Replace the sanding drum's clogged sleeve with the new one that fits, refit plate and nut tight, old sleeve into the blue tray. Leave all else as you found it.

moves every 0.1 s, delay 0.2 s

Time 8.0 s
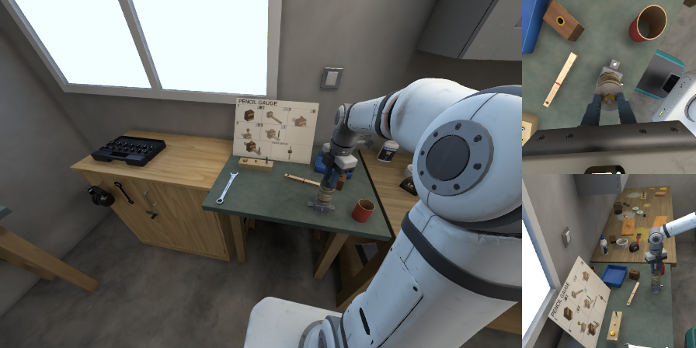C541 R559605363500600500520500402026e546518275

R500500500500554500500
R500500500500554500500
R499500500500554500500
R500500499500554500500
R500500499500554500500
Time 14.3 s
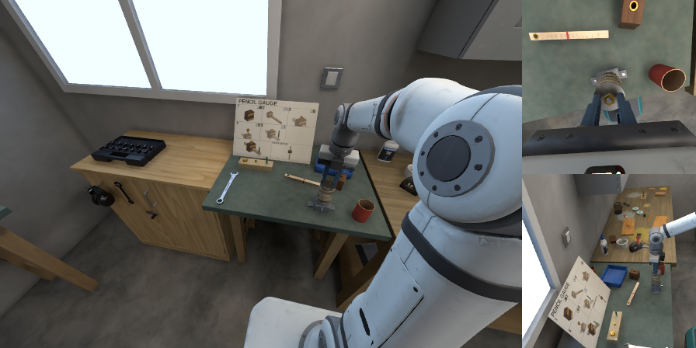C541 R559605363500600500594500466026e546518274

R500500500500522500500
R500500500500545500500
R501500500500553500500
R501500500500554500500
R500500500500554500500
R499500500500554500500
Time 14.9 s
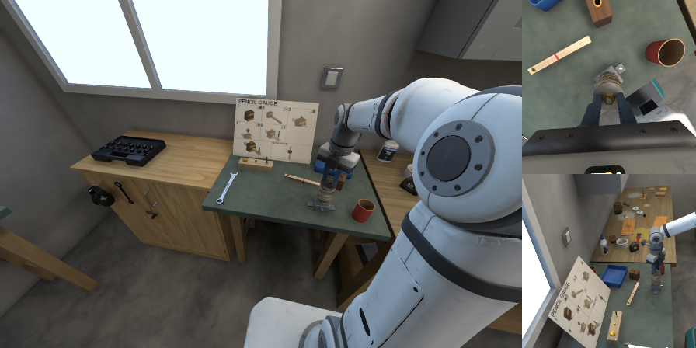C541 R559605362500600500565500424026e546518274

R500500500500554499500
R500500500500554499500
R500500500500554500500
R500500500500554500500
R500499500500554500500
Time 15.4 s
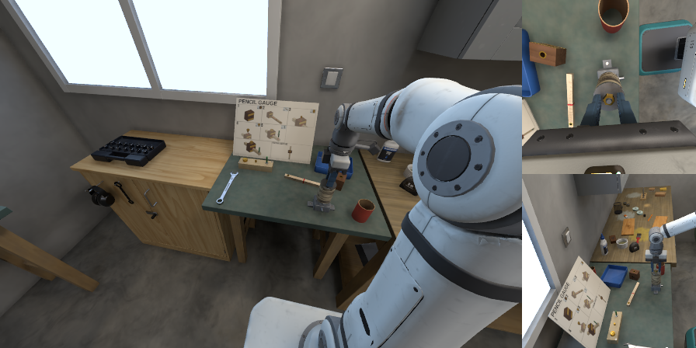C541 R559605363500600500470500405026e546518274

R500499500500554500500
R500500500500554500500
R500500500500554500500
R500500500500553500500
R500500500500553500500
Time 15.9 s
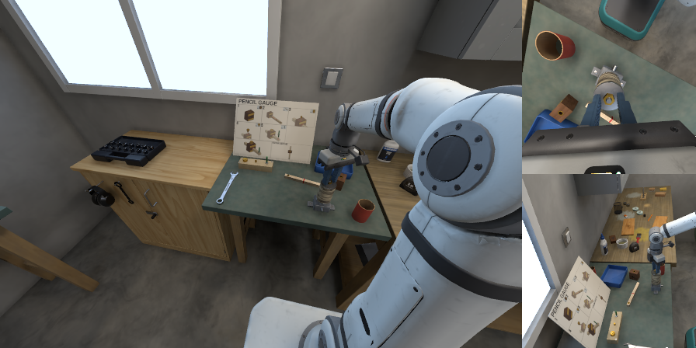C541 R559605363500600500403500475026e546518275

R500500500500554500500
R500500500500554499500
R500500500500554499500
R500500500500554500500
R500500500500554500500
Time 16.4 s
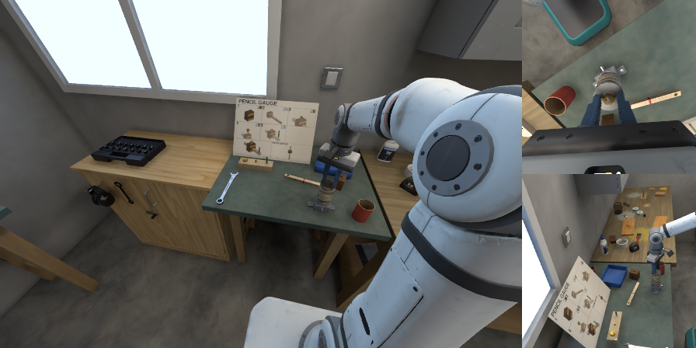C541 R559605363500600500434500575026e546518275

R500500500500554500500
R500500500500554500500
R500499500500554500500
R500499500500554499500
R500500500500550499500
